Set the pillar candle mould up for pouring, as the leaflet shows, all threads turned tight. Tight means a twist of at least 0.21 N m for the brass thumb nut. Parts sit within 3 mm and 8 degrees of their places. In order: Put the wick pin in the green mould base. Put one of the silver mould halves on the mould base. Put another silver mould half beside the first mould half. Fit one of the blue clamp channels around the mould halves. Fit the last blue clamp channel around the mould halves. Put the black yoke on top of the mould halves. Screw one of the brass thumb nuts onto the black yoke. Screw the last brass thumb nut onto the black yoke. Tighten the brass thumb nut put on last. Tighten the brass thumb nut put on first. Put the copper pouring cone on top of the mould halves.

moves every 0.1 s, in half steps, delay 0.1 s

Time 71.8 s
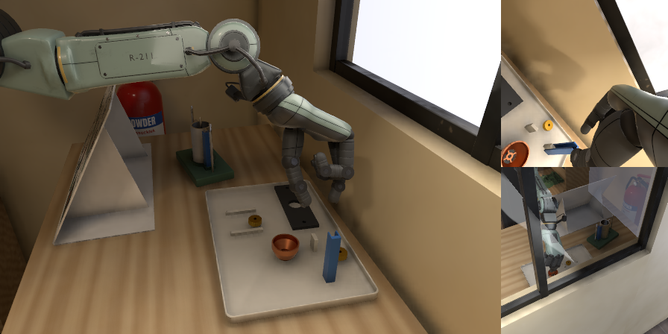C530 R532584373507593464598500521015t520532649i520580650m508552589r487548579e413522377

R525532466498502499500
R510526488
R501516502501500498500
R496508505501500498500
hold
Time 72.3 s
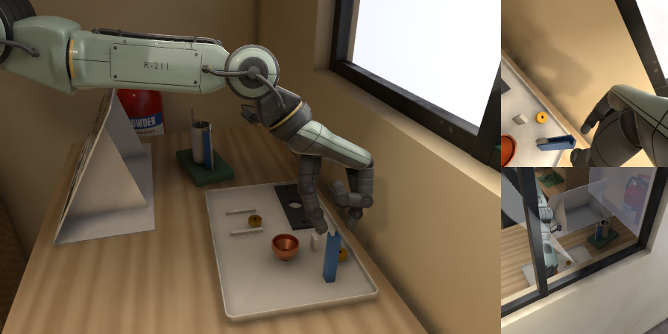C530 R535590368507593463598500519015t520532649i520580650m508552589r487548579e418517375

hold
R502500501
R502508501500502500500
R502514501
R500524500
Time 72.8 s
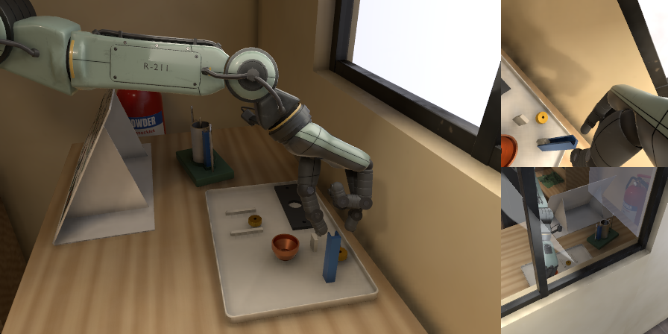C530 R535591368507593463598500518015t520532649i520580650m508552589r487548579e419516375

R500530500
R500522500
R500512500
hold
hold
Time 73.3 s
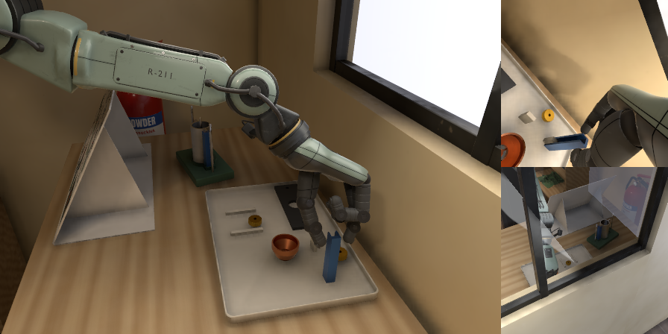C530 R535597368507593463598500519015t520532649i520580650m508552589r487548579e421513375

R500500500
hold
Rt500502500i500498500
Rt500505500i501495500
Ri501495500
Rt500504500i501495500
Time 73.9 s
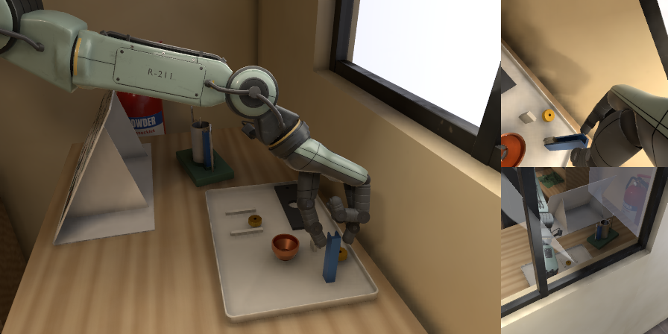C530 R535597368507593463598500519010t520535649i521577650m508552589r487548579e421513375

Rt500504500i500495500
Rt500504500i500495500
Rt499504500i500495500
Rt499500500i500499500
Rt500505498i501494498m500500499r500500499
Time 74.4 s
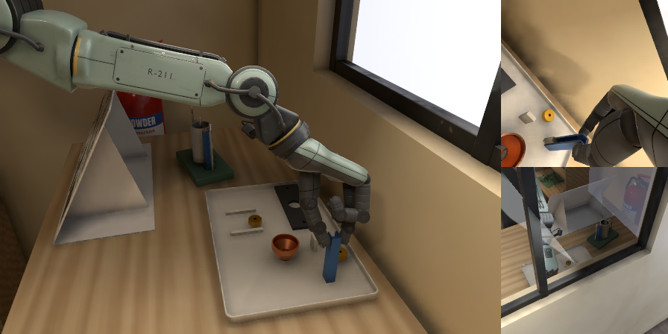C530 R535597368507593463598500519003t519539649i521572651m508552589r487548579e421513375

Rt502510497i502490497m500500496r500500497
Rt502513496i502488496r500500496
Rm500500496
Rt501513496i502488496m500500496r500500497
Rm500500496r500500497
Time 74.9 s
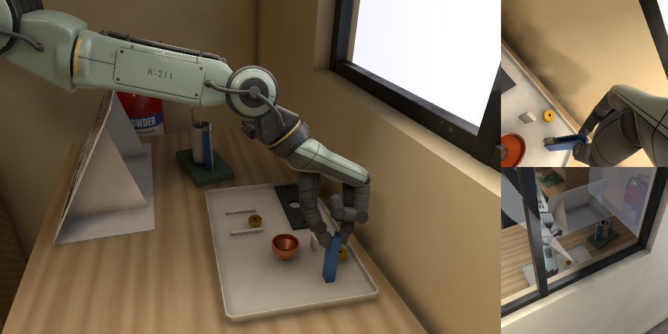C530 R535597368507593463598500519001t520541648i522570650m508552585r487548575e421513375

Rm500500496r500500497
Rm500500496r500501497
R500496500
R500488500m500500497r500501497
R499478502
